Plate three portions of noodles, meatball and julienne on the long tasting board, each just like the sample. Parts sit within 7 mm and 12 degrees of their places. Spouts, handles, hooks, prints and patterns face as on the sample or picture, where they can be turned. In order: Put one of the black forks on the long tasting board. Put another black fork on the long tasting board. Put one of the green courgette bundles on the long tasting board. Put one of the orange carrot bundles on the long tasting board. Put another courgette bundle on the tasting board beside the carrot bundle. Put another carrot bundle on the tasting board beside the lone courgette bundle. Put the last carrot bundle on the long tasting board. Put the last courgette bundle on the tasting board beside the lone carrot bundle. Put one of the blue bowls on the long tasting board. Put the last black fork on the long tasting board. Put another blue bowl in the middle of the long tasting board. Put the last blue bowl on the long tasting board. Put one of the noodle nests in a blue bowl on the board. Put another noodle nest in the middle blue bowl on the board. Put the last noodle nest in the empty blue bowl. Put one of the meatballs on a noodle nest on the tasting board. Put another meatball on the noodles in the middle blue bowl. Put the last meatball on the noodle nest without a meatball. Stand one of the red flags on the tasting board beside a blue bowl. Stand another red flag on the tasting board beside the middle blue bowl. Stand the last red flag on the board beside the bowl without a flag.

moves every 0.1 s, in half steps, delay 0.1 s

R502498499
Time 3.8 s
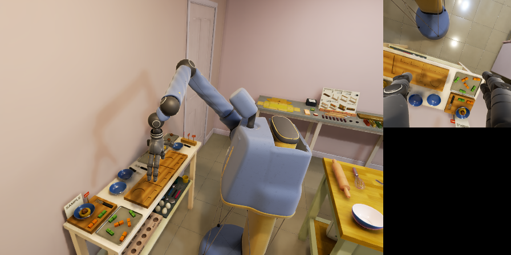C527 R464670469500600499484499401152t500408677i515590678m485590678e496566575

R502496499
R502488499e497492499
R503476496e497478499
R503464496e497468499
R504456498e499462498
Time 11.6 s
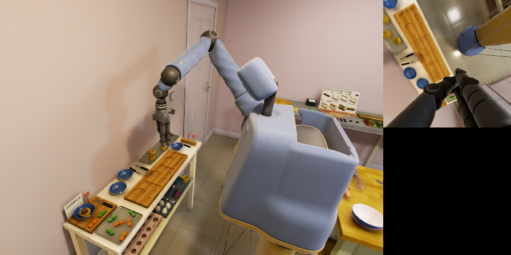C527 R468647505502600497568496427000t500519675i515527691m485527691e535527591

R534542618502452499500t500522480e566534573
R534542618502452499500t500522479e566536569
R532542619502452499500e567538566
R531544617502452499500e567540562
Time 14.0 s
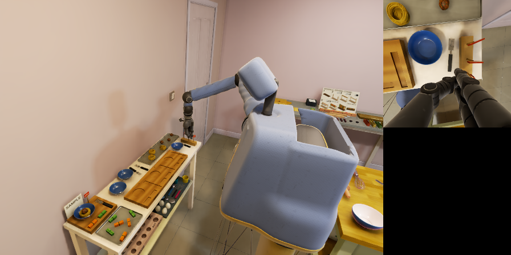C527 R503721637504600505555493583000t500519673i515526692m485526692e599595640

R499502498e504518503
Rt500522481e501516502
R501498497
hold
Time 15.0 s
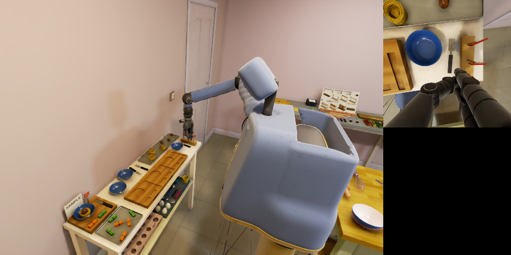C527 R503722636504600506555493583000t500519673i515526692m485526692e600598640

hold
Rt500523481
Rt500522482
Rt500522481
R500500496
R498504496t500522481
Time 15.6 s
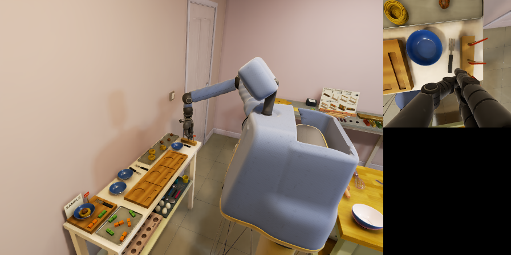C527 R503722636504600506555493583000t500520673i515527692m485527692e600598640

R496506497
R496506497
R496506497
R496506497
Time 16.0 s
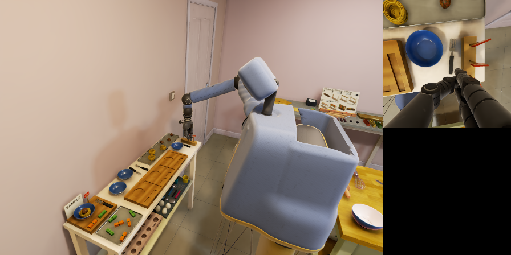C527 R502724636504600506555493583000t500520673i515527692m485527692e598598640

R497506499
R497506499
R496508497501498502500t500522482
R496508497t500522481e498512501
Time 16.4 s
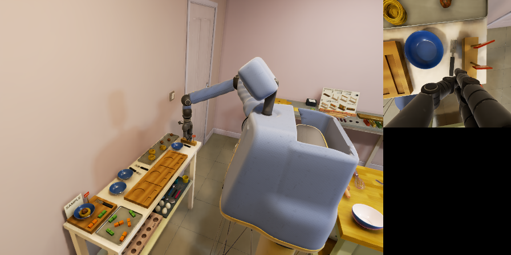C527 R501726636504600506555493583000t500520673i515527692m485527692e597599640

R498506496t500522482e494520501
R499506498t500522481e494522501
R496506497500500500500e494512501
R496508497e494510501
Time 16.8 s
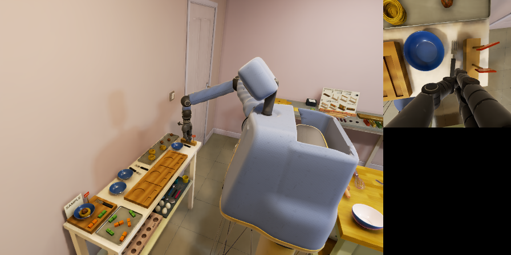C527 R500728636504600506555493583000t500520673i515527692m485527692e596602641

R496504497t500521482
R498506496t500522481
R496508497t500521482
R496508497t500522481
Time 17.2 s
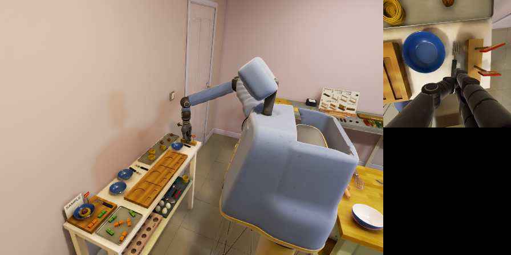C527 R499730636504600506555493583000t500520673i515527692m485527692e595603641

R496506497t500521482
R496506497t500522481
R496506497500498500500t500521482
R496506497t500522481
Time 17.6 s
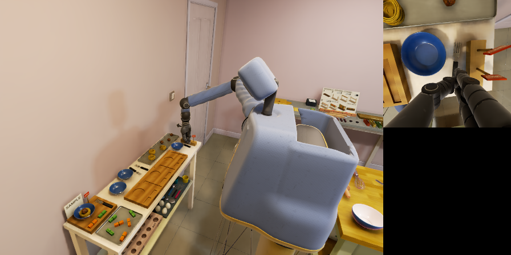C527 R498732637504600506554493584000t500520673i515527692m485527692e593603641

R496506497t500521482
R497506499t500522481
R499506498t500521482
R498508496t500522481
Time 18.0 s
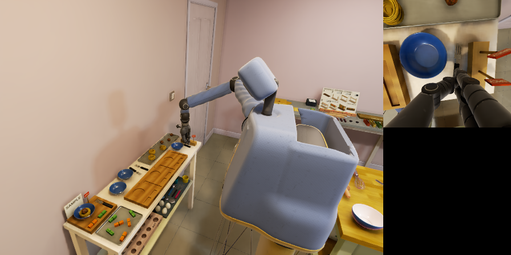C527 R497735637504600506554493584000t500520673i515527692m485527692e592604641

R498508496t500521482
R499508498t500522481
R501506497t500521482e498518501
R501504497t500522481e505522502
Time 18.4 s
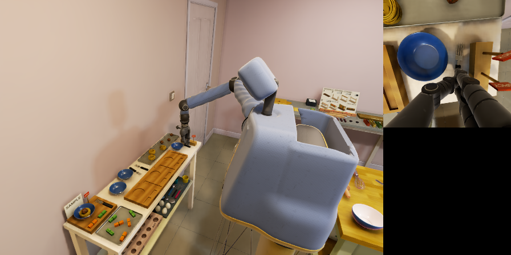C527 R497737637504600506554493584000t500520673i515527692m485527692e591605641

R502502499t500521482e503514501
R501496497t500522481e500502500
Rt500521481
Rt500522481
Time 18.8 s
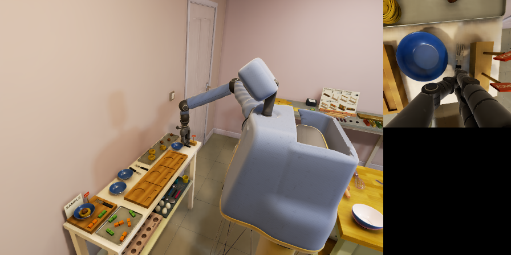C527 R497737637504600506554493584000t500520673i515527692m485527692e591606641

Rt500521481
Rt500522481
Rt500521481
Rt500522481
R506498490t500521482
R513500482t500522481
R518500470t500521482
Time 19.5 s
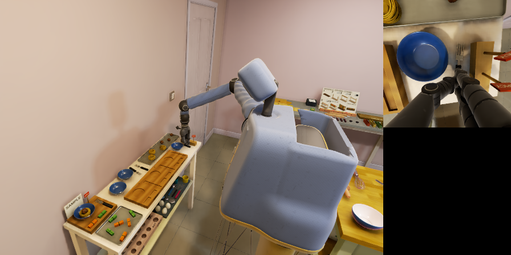C527 R498737636504600506554493584000t500520673i515527692m485527692e592606641

R524500460t500522481
R522500461t500521482
R518498470t500522481
R511498483t500521482
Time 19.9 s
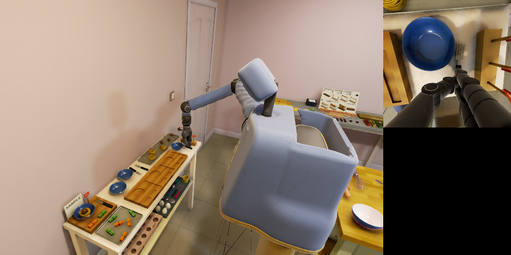C527 R502737629504600507554493584000t500520673i515527692m485527692e595607641

Rt500522481
Rt500521482
Rt500522481
Rt500521482
R503488496t500522481
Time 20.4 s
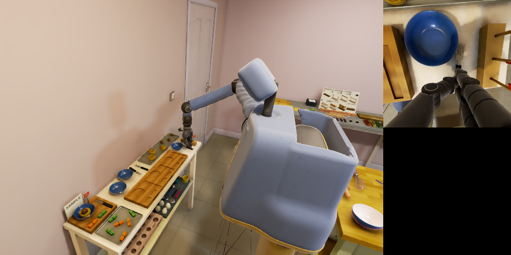C527 R502737628504600506554493584000t500520673i515527692m485527692e595607641

R504472495t500521482
R509446495t500522481
R516424496t500521482e538484500
R520424496t500522481e536484499
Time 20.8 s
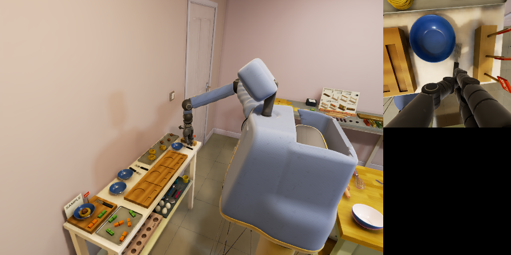C527 R504728628503600506554493584000t500520673i515527692m485527692e601605641

R519436497t500521482e527488499
R512456498t500522481
R508472498t500521482
R505484497t500522481
